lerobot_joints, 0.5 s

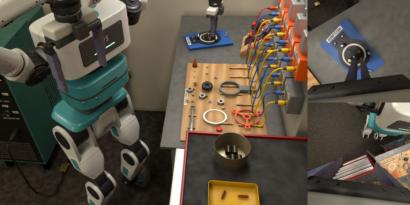R joints 159 42 -115 94 -39 111 -130, 330 -230 450, 0 0 -100, 0 100 0, 128. L joints 67 111 -93 70 107 -70 -32, 153 750 44, 0 0 -100, -22 98 0, 12. Torso joints 388. Base. Camera 944 -629 954, -51 55 -66, 77 63 -7
{"right_j1.pos": 159.0, "right_j2.pos": 41.6, "right_j3.pos": -115.4, "right_j4.pos": 94.0, "right_j5.pos": -39.1, "right_j6.pos": 111.0, "right_j7.pos": -129.6, "right_grip.pos": 100, "left_j1.pos": 67.0, "left_j2.pos": 111.3, "left_j3.pos": -92.9, "left_j4.pos": 70.2, "left_j5.pos": 106.7, "left_j6.pos": -70.2, "left_j7.pos": -31.5, "left_grip.pos": 9, "t1.pos": 388.1, "forward.pos": 0.0, "left.pos": 0.0, "turn_left.pos": 0.0}

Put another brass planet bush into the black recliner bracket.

{"right_j1.pos": 159.0, "right_j2.pos": 41.6, "right_j3.pos": -115.4, "right_j4.pos": 94.0, "right_j5.pos": -39.1, "right_j6.pos": 111.0, "right_j7.pos": -129.6, "right_grip.pos": 100, "left_j1.pos": 67.0, "left_j2.pos": 111.4, "left_j3.pos": -92.9, "left_j4.pos": 70.3, "left_j5.pos": 106.6, "left_j6.pos": -70.1, "left_j7.pos": -31.5, "left_grip.pos": 18, "t1.pos": 388.0, "forward.pos": 0.0, "left.pos": 0.0, "turn_left.pos": 0.0}
